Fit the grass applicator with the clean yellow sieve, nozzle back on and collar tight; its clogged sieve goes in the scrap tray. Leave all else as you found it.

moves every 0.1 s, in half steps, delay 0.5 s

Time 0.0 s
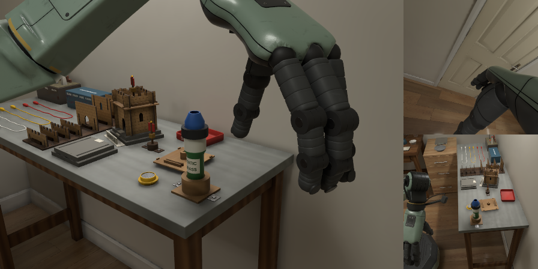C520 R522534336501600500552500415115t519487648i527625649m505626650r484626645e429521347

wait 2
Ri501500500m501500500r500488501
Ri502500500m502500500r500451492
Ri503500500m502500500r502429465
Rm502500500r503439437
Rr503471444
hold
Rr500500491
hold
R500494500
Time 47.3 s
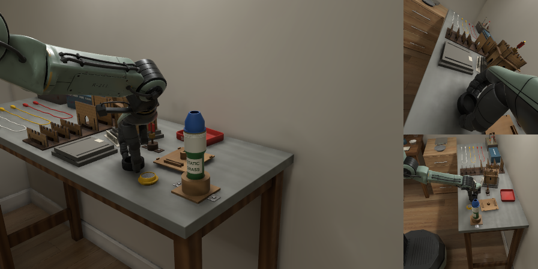C520 R456596468500600500463500593064t519514649i531597650m508597650r487550571e418509383

R498470499r500500501
R500458500r500500501
R500458500
R500466500
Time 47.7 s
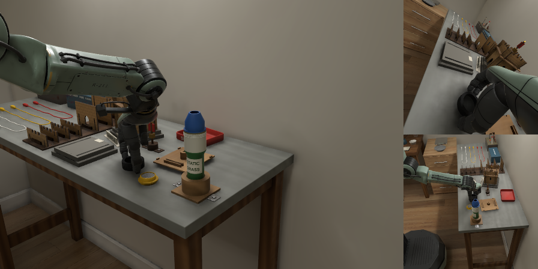C520 R456596468500600500463500593069t519512649i531600650m508600650r487549578e417509383

R500482500
hold
R500498500
hold
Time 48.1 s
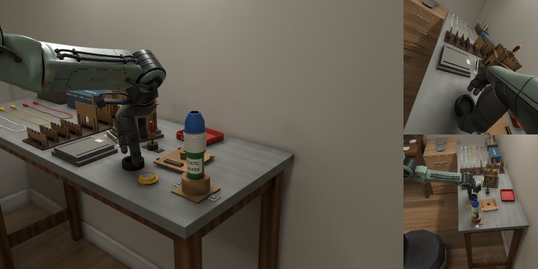C520 R456588468500600500463500593068t519513649i531600650m508600650r487549580e415511380

hold
Rt500499500i499501500m500499499
Rt500494501i497508501m499486495
Rt500485501i494516501m498464477
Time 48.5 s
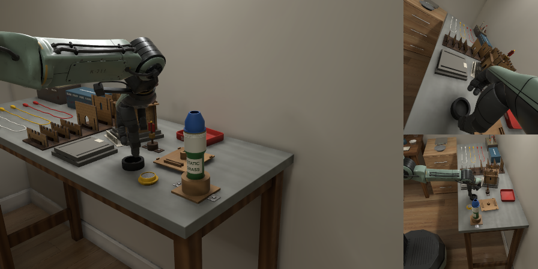C520 R456585468500600500463500593068t519513649i531600650m508600650r487549580e415511380

Rt501482500i492521499m499457455
Rt501481498i493513498m501468451
Ri494509497
hold
Rm501500493
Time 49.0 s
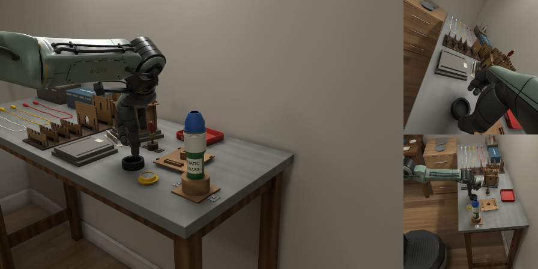C520 R456585468500600500463500593069t519511649i530602650m508596649r487549580e415511380

Ri500501500
hold
hold
hold
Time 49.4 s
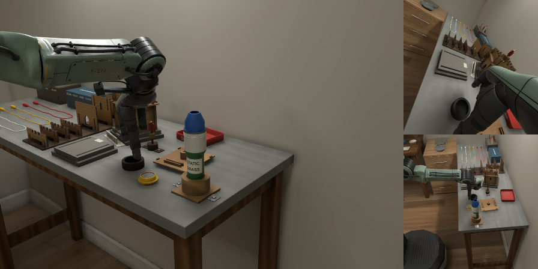C520 R456585468500600500463500593080t520488648i520623649m507552595r487549580e415511380

R508490489501502498500t500508501i500497501
R518476474502502497500t500511501i500493502
R529458459503504492500t500513501i500490502
R535440451502506490500t499511500i499489501
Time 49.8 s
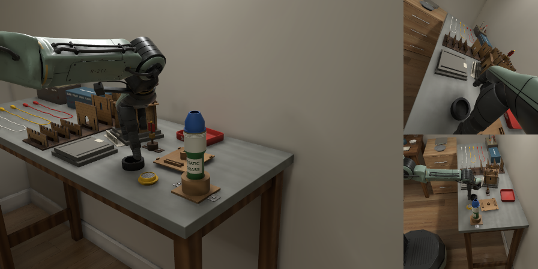C520 R456585468500600500463500593082t520488648i520626648m508552590r487549580e415511380

R533426453502508487500t499511500i499490500
R535418461503510485500t499511500i500491500
R541420466504510483500t500511500i500491500
R551426465503510482500t500505500i500490500
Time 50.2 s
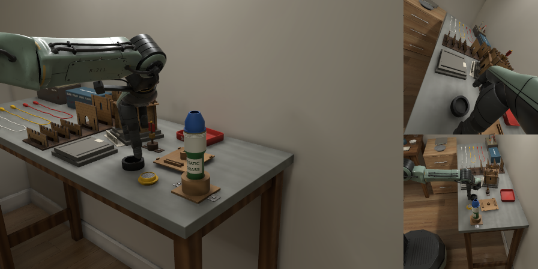C520 R459581464502600501464499593071t520496649i520620650m508552590r487549580e413513375

R562442458502512484500t500503500i500491500
R571458452504512483500t500503500i500492500
R575472445504510483500i500497500
R576482444503508485500t500499500i500500499
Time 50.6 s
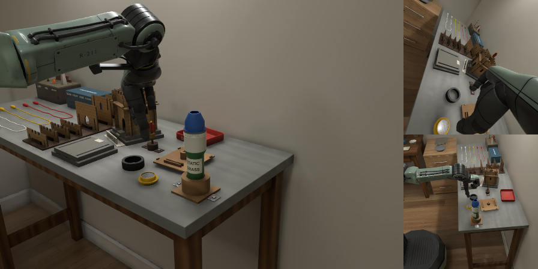C520 R467564455513599504470500595051t519510649i519607650m508552590r487549580e409515369

R568490448501506488500t501506499i501494499m500500498r500500499
R557498457500506490500t500501500i500499500m500500499r500499500
R536514474t500503500i500497500
R515530489t500499500i500502500
